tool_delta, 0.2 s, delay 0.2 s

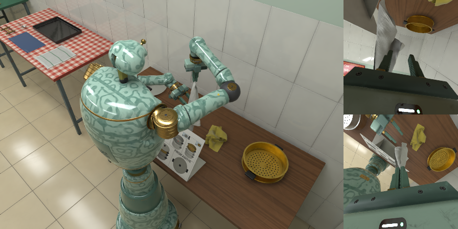R 115 895 1123, 0 100 0, 98 0 18, 2. L 100 1145 1199, 64 34 -69, 73 2 69, 42. Base. Camera 1462, -1 72 69, 100 1 0

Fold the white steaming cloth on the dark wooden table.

R500500500500500500503 L506492537488500496497 B500500500
